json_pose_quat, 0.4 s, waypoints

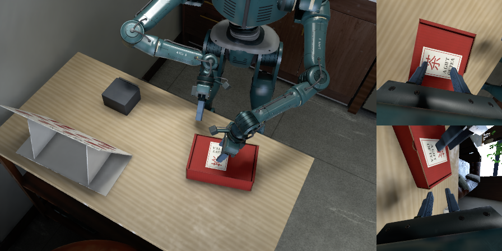R 459 -94 142, 79 2 -61, 61 3 79, 30. L 569 16 114, 3 -31 -95, -100 -4 -1, 56. Base. Camera 1302 65 1314, -56 -13 -82, -25 97 1
{"right": {"position": [0.459, -0.094, 0.142], "rotation": [0.310, 0.621, 0.646, 0.316], "gripper": 0.030}, "left": {"position": [0.569, 0.016, 0.114], "rotation": [0.104, 0.713, -0.683, 0.118], "gripper": 0.056}, "base": [0.000, 0.000, 0.000]}

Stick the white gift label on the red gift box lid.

{"right": {"gripper": 0.071}, "left": {"position": [0.562, 0.069, 0.143], "rotation": [0.083, 0.714, -0.689, 0.092], "gripper": 0.080}}
